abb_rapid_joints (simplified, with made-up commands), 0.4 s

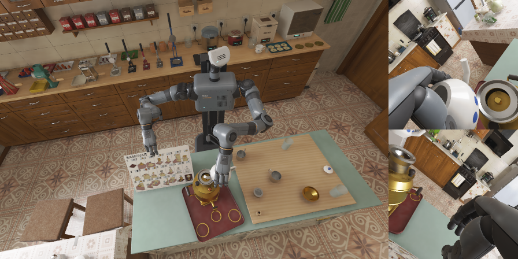R joints -4 73 28 130 73 -75 22, 504 -372 343, 18 3 -98, 97 17 18, 28, tips 17 25 123, 26 69 125, 6 69 124, -13 40 66. L joints 79 28 -43 84 50 -93 48, 672 -8 383, 0 0 -100, -98 18 0, 96, tips 17 11 122, 30 -113 120, 6 -107 124, -17 -101 121. Torso joints 612. Base. Camera 1034 -65 1238, -60 -7 -80, -1 100 -8
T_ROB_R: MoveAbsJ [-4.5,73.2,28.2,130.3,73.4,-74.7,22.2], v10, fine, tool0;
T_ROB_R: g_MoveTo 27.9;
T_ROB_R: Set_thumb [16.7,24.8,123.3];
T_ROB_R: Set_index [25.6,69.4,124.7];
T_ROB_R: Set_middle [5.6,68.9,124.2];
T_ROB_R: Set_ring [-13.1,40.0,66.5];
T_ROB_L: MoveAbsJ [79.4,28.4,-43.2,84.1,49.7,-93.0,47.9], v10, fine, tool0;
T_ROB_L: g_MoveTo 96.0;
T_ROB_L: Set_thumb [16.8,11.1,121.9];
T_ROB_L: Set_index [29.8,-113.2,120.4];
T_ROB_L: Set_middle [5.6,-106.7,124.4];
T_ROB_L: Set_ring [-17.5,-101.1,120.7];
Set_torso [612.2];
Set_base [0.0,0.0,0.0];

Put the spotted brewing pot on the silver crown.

T_ROB_R: MoveAbsJ [-4.4,73.3,28.1,130.5,73.3,-74.7,22.5], v10, fine, tool0;
T_ROB_R: g_MoveTo 27.7;
T_ROB_R: Set_thumb [16.8,24.9,123.3];
T_ROB_R: Set_index [25.5,68.6,124.3];
T_ROB_R: Set_middle [5.6,69.1,124.2];
T_ROB_R: Set_ring [-13.2,40.0,65.8];
T_ROB_L: MoveAbsJ [83.9,19.6,-46.7,77.8,46.7,-92.8,53.5], v200, fine, tool0;
T_ROB_L: g_MoveTo 89.1;
T_ROB_L: Set_thumb [14.9,-10.9,123.9];
T_ROB_L: Set_index [26.9,-75.5,128.2];
T_ROB_L: Set_middle [5.6,-84.7,125.3];
T_ROB_L: Set_ring [-17.4,-94.5,121.6];
